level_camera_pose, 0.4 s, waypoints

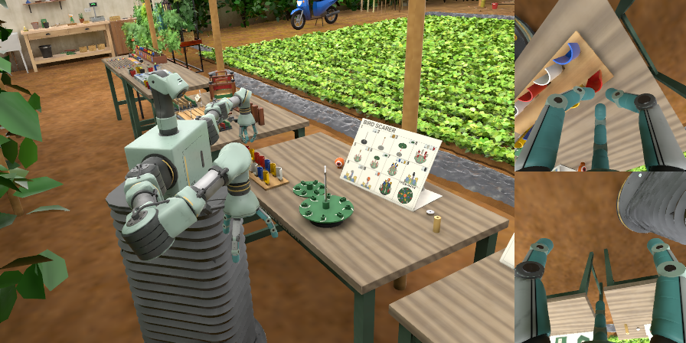R -91 664 1000, 1 100 0, 28 0 96, 142, tips 0 -82 147, 71 41 147, -71 41 147. L -122 828 2197, 0 100 -1, -29 1 96, 20, tips 0 18 146, 16 -9 147, -16 -9 147. Base. Camera 942, -4 42 91, 100 9 0
R477666500501600500528500596142t500500500i500500500m500500500 L469707799500600499471501596020t500500500i500500500m500500500 B500500500

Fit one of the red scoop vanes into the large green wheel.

L469713800500600500472500596020
